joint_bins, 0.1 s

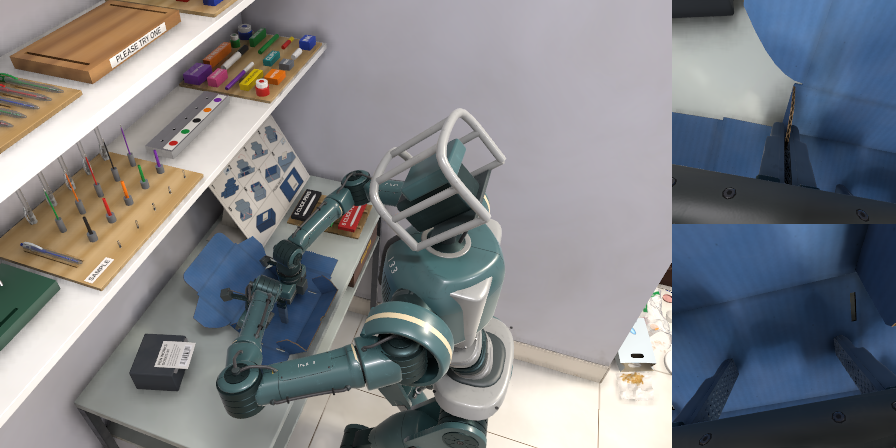R joints 71 21 -90 96 72 -85 75, 424 -39 765, 0 0 -100, 0 -100 0, 100. L joints 82 34 -99 107 57 -74 79, 487 107 805, 37 0 -93, -2 -100 0, 3. Torso joints 324. Base. Camera -53 819 1984, 27 -68 -68, -93 -36 -1

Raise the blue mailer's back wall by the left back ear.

128 128 128 128 128 128 128 232 126 129 125 136 114 125 137 8 128 128 128 128
